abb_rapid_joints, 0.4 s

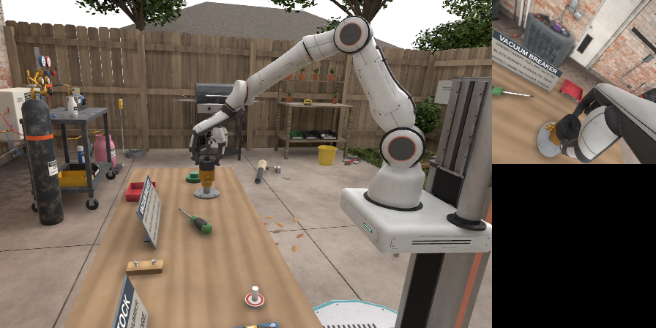R joints 34 25 98 30 37 -72, 652 -285 139, 0 1 -100, 100 -1 0, 36, tips 23 27 177, 21 103 178, 9 64 89, -14 61 79, -31 60 72. Torso joints 492. Camera 614 845 460, -10 -95 -28, -100 9 4
MoveAbsJ [33.8,24.6,97.9,30.1,36.5,-71.8], vmax, fine, tool0;
g_MoveTo 35.7;
Set_thumb [22.7,26.8,176.9];
Set_index [20.8,103.4,177.9];
Set_middle [9.3,64.2,89.2];
Set_ring [-14.2,60.9,79.5];
Set_little [-31.4,59.6,72.1];
Set_torso [492.5];

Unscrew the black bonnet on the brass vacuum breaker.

MoveAbsJ [34.0,24.6,97.9,30.6,36.5,-72.3], vmax, fine, tool0;
g_MoveTo 45.6;
Set_thumb [21.7,18.1,176.9];
Set_index [20.6,112.6,177.8];
Set_middle [9.3,63.2,94.7];
Set_ring [-14.2,59.4,83.5];
Set_little [-30.9,58.1,75.6];
